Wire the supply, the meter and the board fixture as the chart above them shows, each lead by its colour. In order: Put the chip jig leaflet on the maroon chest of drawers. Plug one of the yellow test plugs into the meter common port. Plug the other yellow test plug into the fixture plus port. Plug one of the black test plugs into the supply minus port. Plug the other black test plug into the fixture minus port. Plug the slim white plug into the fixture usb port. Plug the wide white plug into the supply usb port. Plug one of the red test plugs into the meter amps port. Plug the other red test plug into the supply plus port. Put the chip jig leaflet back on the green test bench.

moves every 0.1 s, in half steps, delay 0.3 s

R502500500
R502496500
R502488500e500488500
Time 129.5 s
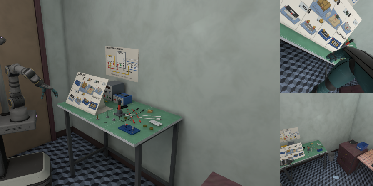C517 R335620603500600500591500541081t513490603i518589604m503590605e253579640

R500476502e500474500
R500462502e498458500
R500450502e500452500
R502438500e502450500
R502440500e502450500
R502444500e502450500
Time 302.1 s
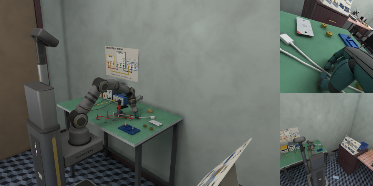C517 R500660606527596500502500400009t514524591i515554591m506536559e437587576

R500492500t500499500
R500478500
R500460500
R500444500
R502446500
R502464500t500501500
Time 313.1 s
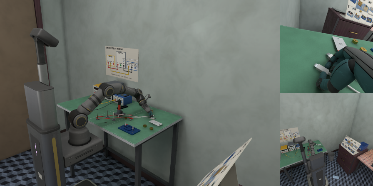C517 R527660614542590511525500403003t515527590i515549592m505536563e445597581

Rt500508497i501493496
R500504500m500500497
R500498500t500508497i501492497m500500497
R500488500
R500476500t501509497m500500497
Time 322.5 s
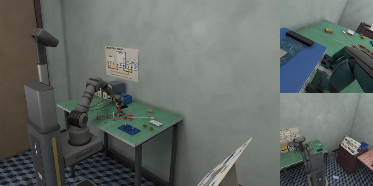C517 R460654669531590531573498432005t515526591i515549592m506538553e420593595

R497494496
R490478489
R486464476i500501500
R489462453i500502500m500499504
R495472438498500500500t499501500m500500505
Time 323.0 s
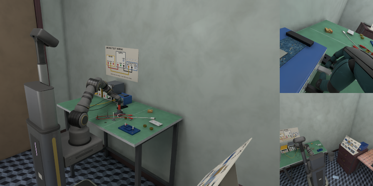C517 R459653669531590531573498432008t515524591i515552592m506538553e420592595

R499484437m500501506
R501492451m500500505
Rm500499504
Rm500499503
R502500498
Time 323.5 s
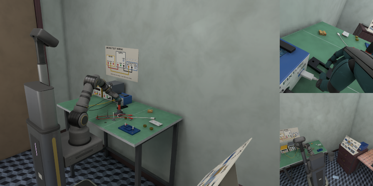C517 R458647659531590530573497432008t515525591i515554592m506538558e418584585

hold
hold
R520488485t500496500i499503500
R540478468500504502500
R568470443500514502500
R585472431498524502500
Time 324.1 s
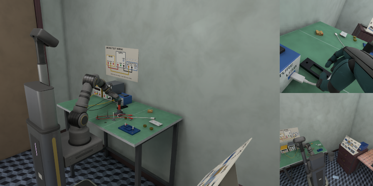C517 R458647656531590530573497432008t515525591i515555592m506536562e417583583

R597478421499534504500
R599484420497542505500e532502487
R601492418497548507500
R599496420497554507500
R597500421499556506500
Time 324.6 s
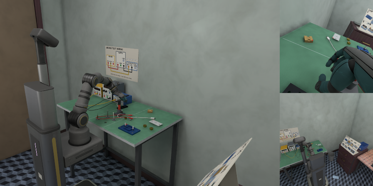C517 R476641642534591524560499420013t515521591i514557592m506536562e420580577

R598500423499558506500
R597504421499556506500
R599506420499554506500
R599512420499550506500
R599520420501546506500
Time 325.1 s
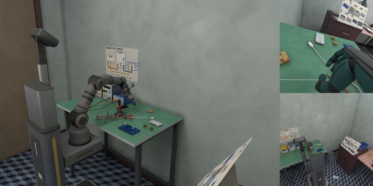C517 R497641624536593508522500402013t515521591i514557592m506536562e431586580

R592536425501536504500
R583550435500528502500
R562556454
R543550473500508500500
R523530489
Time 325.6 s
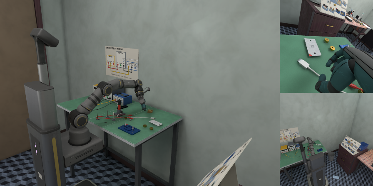C517 R517647607532595497490500401013t515521591i514557592m506536562e445598583

hold
hold
R500500500
hold
hold
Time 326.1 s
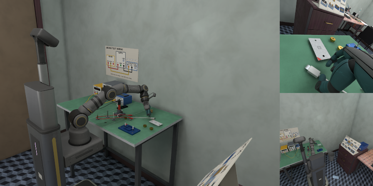C517 R523654604532595495486500401013t515521591i514557592m506536562e449603583

hold
R508514499
R514530498500500498500
R518536497
R516530498501500496500
R512522498
R508516499
R504510499500500500500
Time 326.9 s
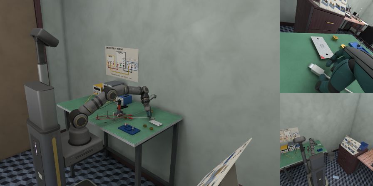C517 R525658603533594495486500401013t515521591i514557592m506536562e450606584

hold
R502504500
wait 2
Rt500503500i500498500
Rt500505500i500496500
hold
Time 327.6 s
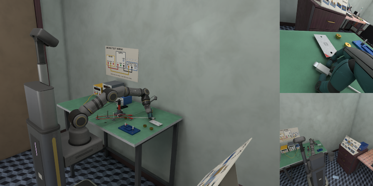C517 R527660603534594496486500401012t515521590i514557591m506536562e451607584

Ri501496501
Ri501496501
Rt500502500i501496500
Rt500499499i500499499
Rt500503498i500496498m500500498
Rt501507497i501493496m500500497
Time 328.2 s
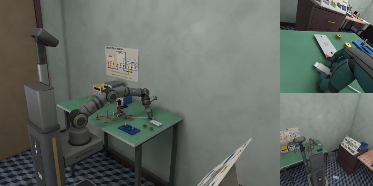C517 R527660603534594496486501401006t515525590i515552592m506536562e451607584

hold
Rt500509497i501492497m500500497
R500494500
R500486500m500500497e503500493
R500474500t501508497e503498493
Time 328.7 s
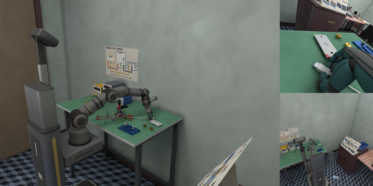C517 R527661603534594496486500401005t515526589i515551591m506537559e451607584

R500466500t501505498i501494497m500500497
R500460500t501503499i501496498
R500464500m500500498
R500474500m500501499
hold
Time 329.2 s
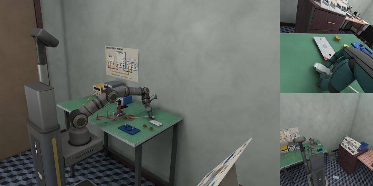C517 R527656603534594496486500401005t515526590i515551592m506537555e451606583

hold
hold
R498488512500488500500
R496476525500474500500
R493474535500456500500
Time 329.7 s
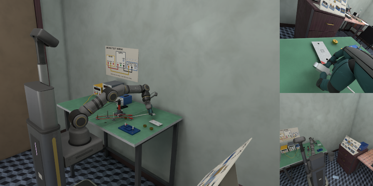C517 R527652603534594496486500401005t515526590i515551592m506538554e451606583

R492482538500444500500
R492492538500436500500
R493496535500434500500
R493498533500434500500t500504499
R495498533500434500500t500505498i501495497m500500499
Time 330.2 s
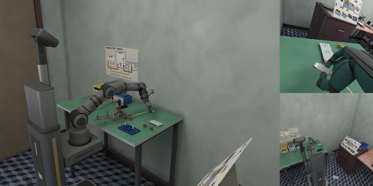C517 R525649610533594506518500402005t515526590i515551592m506538554e445597581

R493498535500436500500t500504499i500495498
R493498537500438500500t501505498i501495497
R494498541500450500500t500506498i501494497
R494498541500462500500t500507497i501493496
R496500529t500506497i501494497
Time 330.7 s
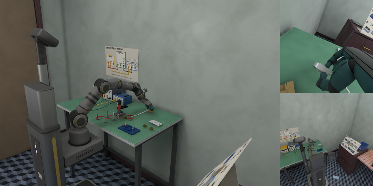C517 R524649618526594520562500422005t515526590i515550591m506538553e439587574

Rt500503499i500497499
R498500502502498500500
R500498500
Ri501496498
Rt501504499i501495498m500500501
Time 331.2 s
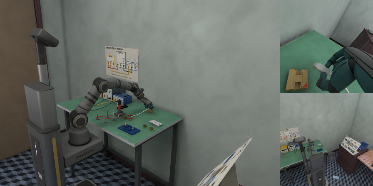C517 R523649624523594525574500433005t515526590i515551592m506538553e438587574

B500508500
B500522500
B500537500
B500550500
B501558500
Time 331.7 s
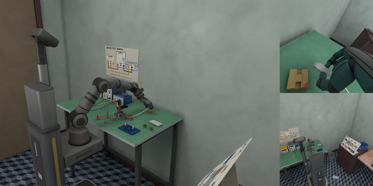C517 R521649626522594525574500433005t515526590i515550592m506538554e435586576

B501562500
B500560500
B500555500
B500544500
B500530500
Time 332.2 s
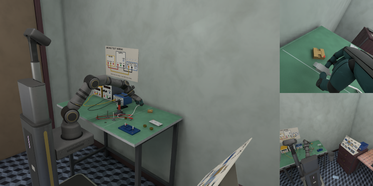C517 R499648646523594525574500433005t515526590i515550592m506538554e414586595

B500514500
hold
hold
hold
hold
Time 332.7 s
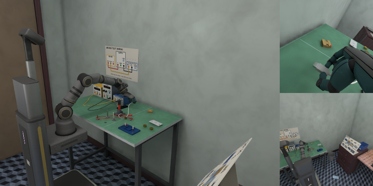C517 R489648655523594525574500433006t515526590i515550592m506538554e404586604

R477500497
R451498497
R417498498
R394496498t500505498
R382496497t500506498i501494497m500500499
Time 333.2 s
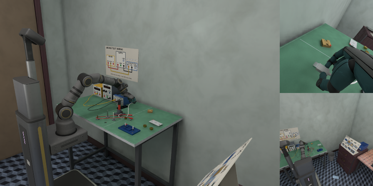C517 R486648654523594525574500433006t515526590i515550592m506538554e402585603

R379496500t500507497
R390498519t500508497i501492496
R404500537t501509496
R428500545t501510496i502491495
R449500540t501508497i502492496
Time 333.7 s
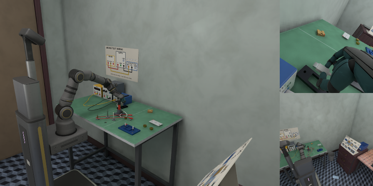C517 R462648655523594526575500433005t515526590i515550592m506538553e388577598

R471500525t500505498i501495497
Ri500495498
hold
hold
Rt501504498m500500501
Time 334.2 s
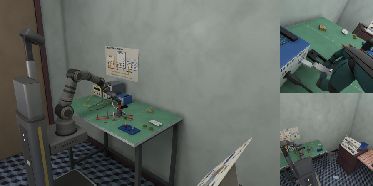C517 R451648662523594525574500433005t515526590i515550592m506538553e386577600

hold
hold
hold
hold
R486496514
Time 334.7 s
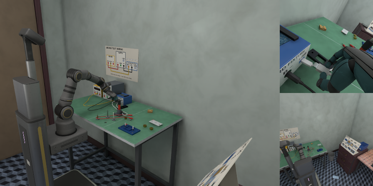C517 R451648662523594525574500433005t515526590i515550592m506538554e386577600

R468492531502500500500
R441492553505498495500
R425494568509498493500
R410490576513496490500
R404484575515496490500
R407476567513498490500
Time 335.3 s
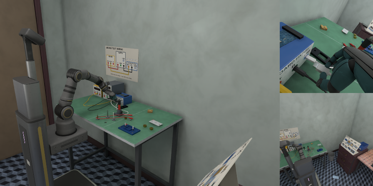C517 R444647668524593527575500434005t515526590i515550592m506538554e385577602

R418474561511498492500
R449482552
R478494542504498497500
R498502527
hold
